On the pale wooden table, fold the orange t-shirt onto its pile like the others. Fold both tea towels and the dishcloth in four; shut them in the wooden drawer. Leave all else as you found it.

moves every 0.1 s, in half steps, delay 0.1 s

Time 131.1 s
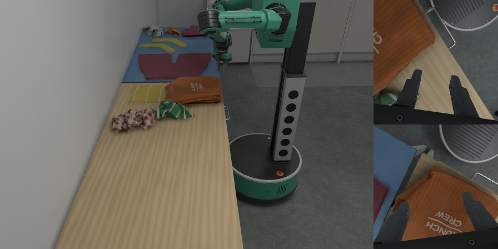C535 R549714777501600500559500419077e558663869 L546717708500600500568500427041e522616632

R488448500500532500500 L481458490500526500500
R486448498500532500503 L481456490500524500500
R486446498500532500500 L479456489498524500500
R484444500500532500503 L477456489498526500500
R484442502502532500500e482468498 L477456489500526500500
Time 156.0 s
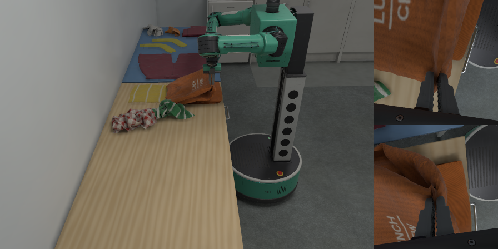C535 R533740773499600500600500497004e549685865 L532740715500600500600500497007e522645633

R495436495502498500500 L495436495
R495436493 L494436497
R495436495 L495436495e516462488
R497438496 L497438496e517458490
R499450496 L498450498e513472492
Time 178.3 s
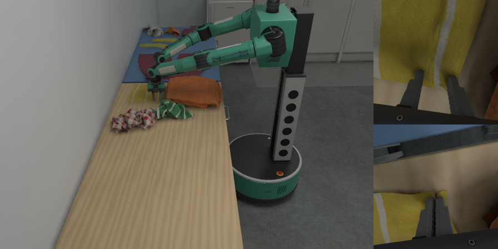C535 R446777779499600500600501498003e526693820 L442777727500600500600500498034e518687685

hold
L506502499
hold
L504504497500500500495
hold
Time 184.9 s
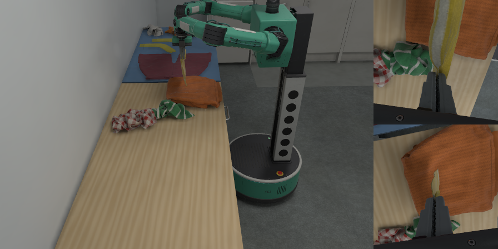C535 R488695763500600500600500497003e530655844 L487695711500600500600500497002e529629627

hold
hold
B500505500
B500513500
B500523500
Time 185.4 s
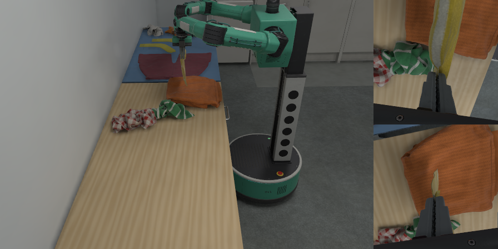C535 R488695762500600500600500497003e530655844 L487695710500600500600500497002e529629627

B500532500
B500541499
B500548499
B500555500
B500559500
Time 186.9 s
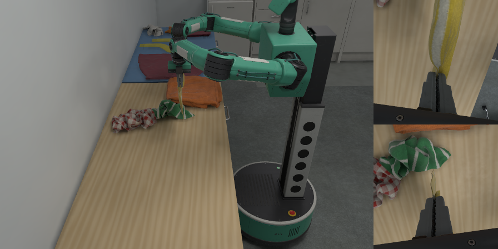C535 R486695671500600501600500496003e528655756 L485695619500600500600500497002e526629539

B500539500
B500530500
B500521500
B500512500
hold
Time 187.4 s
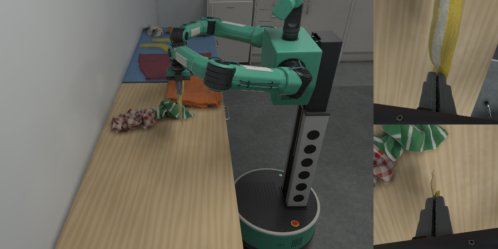C535 R485695654500600501600500496003e528655737 L484695602500600500600500497002e525629520

hold
hold
hold
hold
hold
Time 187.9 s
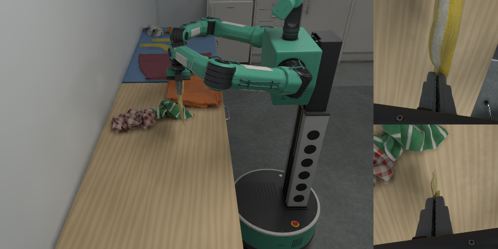C535 R485695654500600500600500496003e527655735 L484695602500600500600500497002e525629518

hold
hold
hold
hold
hold
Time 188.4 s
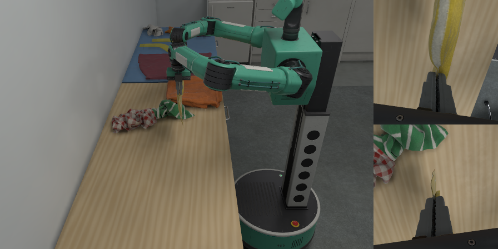C535 R485695654500600500600500496003e527655735 L484695602500600500600500497002e525629518

hold
hold
hold
hold
hold
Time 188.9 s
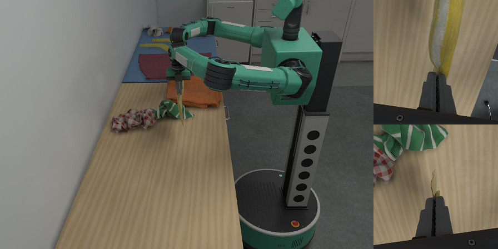C535 R485695654500600500600500496003e527655735 L484695602500600500600500497002e525629518

hold
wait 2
R498512500 L498512500
R494528497 L494528497
R491544495 L490544497
R489552494 L488552496
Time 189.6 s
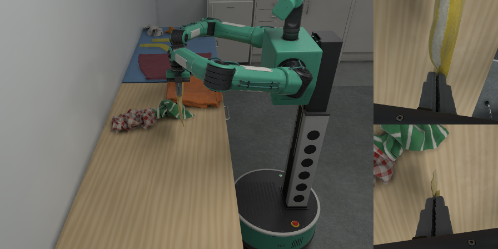C535 R485698654500600500600500496003e527656735 L483698602500600500600500497002e524631519

R491556495 L489558494
R495558495 L493558495
R496558498500498502500 L496558498
R500560498 L502560498
R510558499e502526502 L510558499e491526505
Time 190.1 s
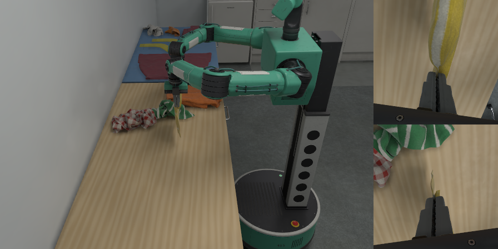C535 R482714653500600500600500497003e526665734 L480714601500600500600500497002e522639519

R520556501e505524505 L520556499e496522499
R530548500e507524509 L532550500e496522498
R540546499 L540546499e499520496
R549536498 L548536500
R555530499 L555530499
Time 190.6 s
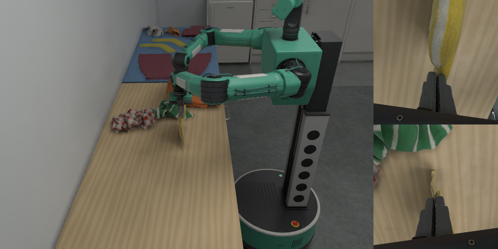C535 R488728652499600500600501498003e528671736 L486729600500600500600500497002e521645518

R557526499 L557524497
R557526499 L557524497
R555528499 L555528499
R553532499 L555532499
R553534499 L553534499
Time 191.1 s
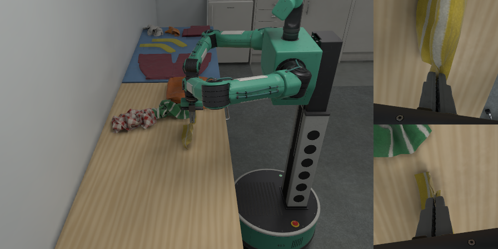C535 R502737652499600500600501498003e532677740 L501737600500600500600500497002e522648516

R553534499e507516505 L553534499
R553536499 L551536498
R551536498 L553538499e495516505
R548536500 L550536500
R548538500 L548536500
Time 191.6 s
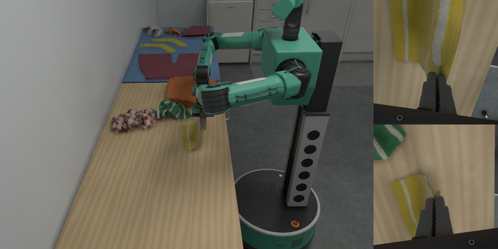C535 R516746651500600500600500498003e534682742 L514747600500600500600500497002e521653515

R549538498 L551538498
R549538498 L549538498
R549538498 L549540498
R546540500 L546538500
R536532501 L536532499500498500500
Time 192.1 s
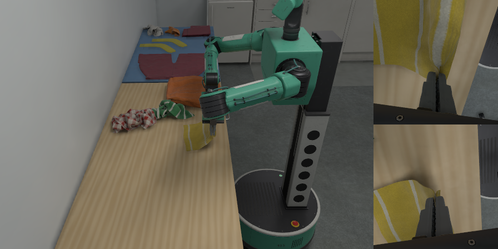C535 R529757651500600500600500498003e537689743 L527757599500600500600500497002e520660517

R524520499 L524520499
R514510498 L514510500
hold
hold
hold
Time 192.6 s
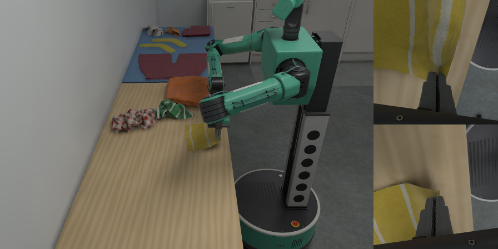C535 R534762651500600500600500498003e538693743 L533762599500600500600500497002e520665518

hold
hold
L500500500
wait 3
R494490499 L494492499
R484484500500500498500 L486484498500500498500
R472486498501500492500 L476484499501498492500e501478496
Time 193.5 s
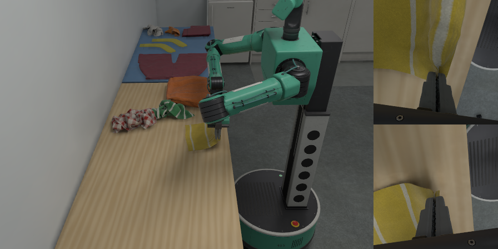C535 R534762651500600500600500498003e538693743 L532762599500600500600500497002e520665518

R462492497500498486500e487486490 L470490498502498486500e501484496
R456496496500498484500e485484488 L466496498500498484500
R456498496500498486500 L464500497500496486500
R458506497500498486500 L464506497500496486500
R458508497500498488500 L466508496502498486500
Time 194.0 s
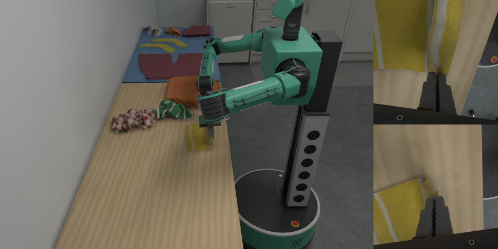C535 R523760651511599500599489499003e535689740 L524760599511599500599489499002e520662517

R458512499500496488500 L466512498502498488500
R460514497502496488500 L466514498500498488500
R460516497502498488500 L468516498500498488500
R462518497500498486500 L468518496500498488500
R462522497500498486500 L468520496500496486500
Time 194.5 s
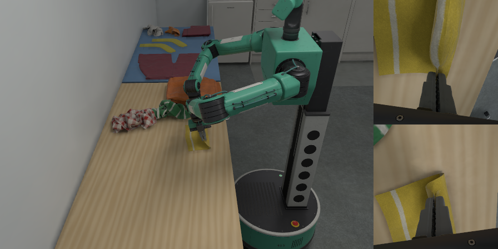C535 R511764650523597501597477502003e532691734 L514764598523597501597477501002e520666518

R464524497500498486500 L470522498500496486500
R468526500500496486500 L474528499502498484500
R472526498500496484500 L476528499502498484500
R480524497500498486500 L484524498500496486500
R490518499502498488500 L492516499499498490500
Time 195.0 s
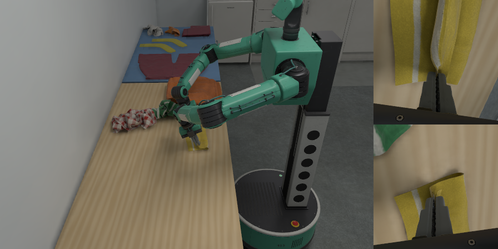C535 R502771649537593502593463504003e529695725 L506771597537593503593463504002e519674522

R496508499 L498508500501498494500
hold
L502498500500500500500
L502498500
R502498500498500500512 L502498500500500500512
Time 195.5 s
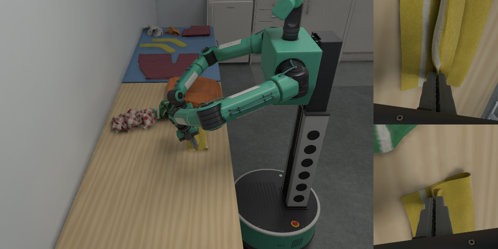C535 R500774649542591503591458505003e528697721 L504774597542591503591458505002e518677524

R500496500499500504500 L500496500499500504500
R498494502499500508522 L498494500497500510514
R498492502498500512500e497486508 L498492500496500512500
R498492502498500512500e497486508 L498492500499500510500
R500494500e500496502 L498494500499500506500
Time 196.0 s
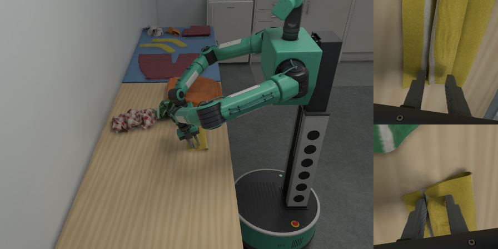C535 R499773649537593502593463505028e528695723 L504773597537593502593463505028e518675523

L500498500499500504500
L502498500
hold
hold
hold
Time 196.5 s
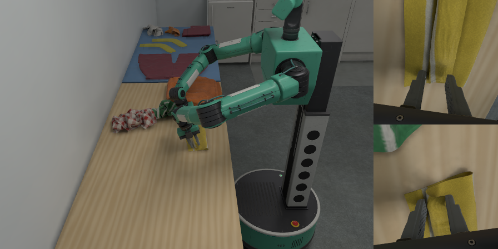C535 R499772649535594502594465506028e528694724 L503772597534594502594466506028e518674523

R494498499501500508500 L494498499499500506500
R484498498500500516500 L484500500500500514500
R474498499499500522500 L474500499499500522500
R464500497498500528500 L466500498498500528500e495482505
R456498496498500530500 L458498499498500528500e495478505
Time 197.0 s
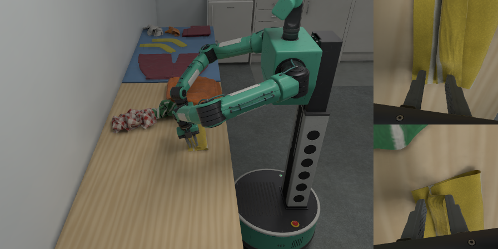C535 R495772649525597502597475506028e528693725 L500773597525597501597475506028e518672522

R450496498498500528500 L450494498499500526500
R444490497499500524500 L444490495499500524500
R444484497499500520503 L444484495499500522503
R458468497498500512500 L458468497
R474450497499500506504 L472450498499500504504
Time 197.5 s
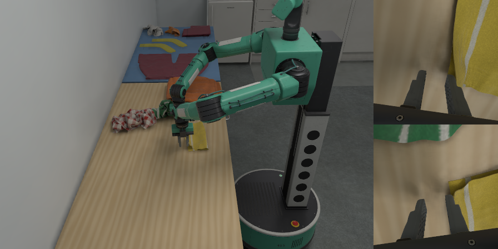C535 R481771648502600501600498506032e527691725 L486771596502600500600498506031e517667523

R490440499e490468501 L488442498
R500438500500500500503e491464505 L500440500500500500503
R504438501 L506438501
R506440501 L506438501
R510440501 L508440499e505462493
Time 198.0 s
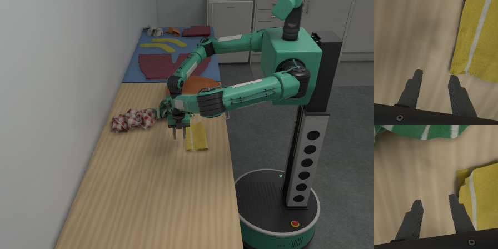C535 R478756648499600500600501506039e525683726 L482757596500600500600499506038e518659521

R516442504500502500500 L514442502500502500500e505462495
R527448508500504500500 L522448501500504500500e507470489
R539456513500506500503 L532456500500506500503e507480489
R546464516 L536462501500506500500
R548468518500504500500 L538466501500504500500
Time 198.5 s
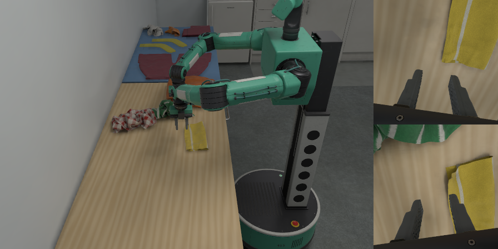C535 R483742649499600500600501503042e526676731 L487742596500600500600500503041e521650517

R550470519500504500500 L540470501500504500500
R552472521 L542474501
R554474521500504498500 L542474501500504500500
R554476519 L542474499
R554476519500502500500 L542476499498502500500
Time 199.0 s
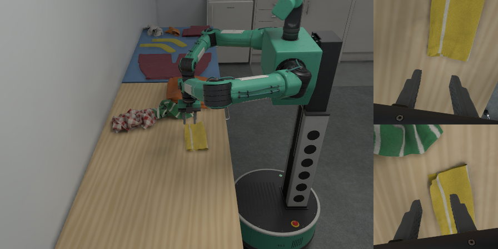C535 R496735654499600500600501500042e531674740 L497735596500600501600500499041e523645513

R552476519500502500500 L540478499498502500500
R540480515500502500500 L532482500500504500500
R529488510e507492509 L524486501
R516494504e502492502
hold
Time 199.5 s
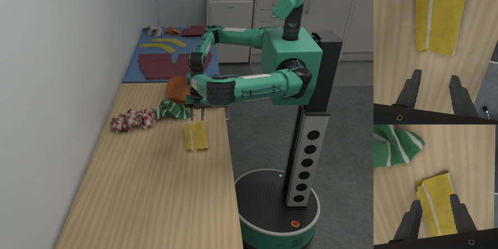C535 R508729658499600500600501498042e536671747 L506730596500600500600500497041e525642511

hold
R502498500500502500500
hold
R502498500500500500500
hold
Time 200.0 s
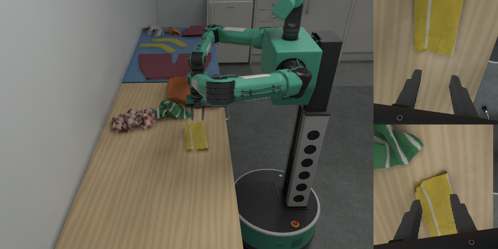C535 R508729659499600500600501497042e536671747 L506729596500600500600500497041e525642511

B500499500
B500494500
L504498501 B501484500
B502472501
R503500508 B503460501
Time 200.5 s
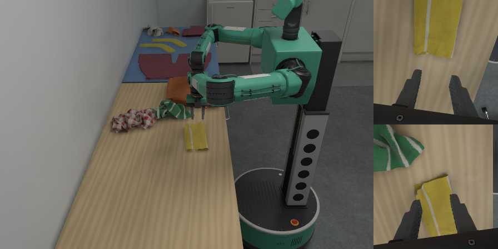C535 R508729662500600500600500498042e536671750 L506729599500600501600500497041e525642514

B504451501
B505444501
B505438501
B505435501
B505434501
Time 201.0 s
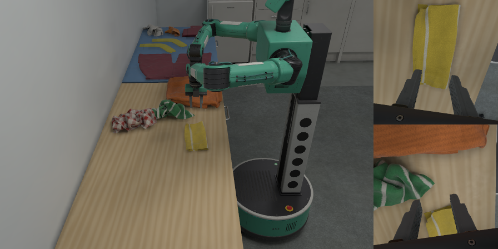C535 R506729691500600500600500498042e534671777 L505729629500600500600500497041e524642540

B505435501
B504439501
B504444500
B504452500
B503461501
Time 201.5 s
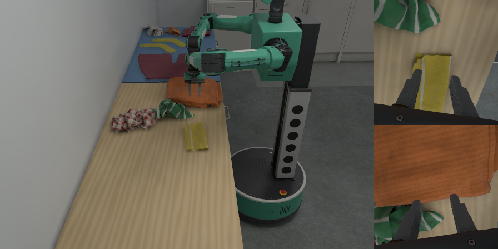C535 R505729725500600500600500498042e532671811 L504729662500600500600500498041e523642574

B502471501
B501483500
hold
hold
hold
